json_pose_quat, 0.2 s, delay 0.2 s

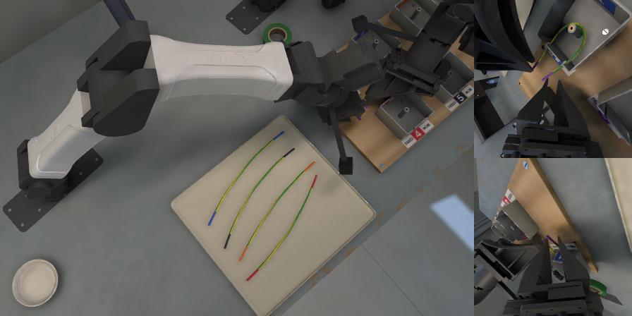R 387 193 844, 11 57 -82, -46 -70 -55, 18. L 379 256 842, 11 -57 -81, -33 75 -57, 18. Camera 444 -183 1552, -21 21 -95, 71 70 0
{"right": {"position": [0.387, 0.193, 0.844], "rotation": [0.302, -0.921, 0.244, 0.018], "gripper": 0.018}, "left": {"position": [0.379, 0.256, 0.842], "rotation": [0.001, -0.175, 0.936, -0.305], "gripper": 0.018}}

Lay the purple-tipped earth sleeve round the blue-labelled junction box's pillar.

{"right": {"position": [0.374, 0.173, 0.893], "rotation": [0.306, -0.920, 0.244, 0.016], "gripper": 0.047}, "left": {"position": [0.387, 0.285, 0.889], "rotation": [0.006, -0.173, 0.936, -0.306], "gripper": 0.047}}
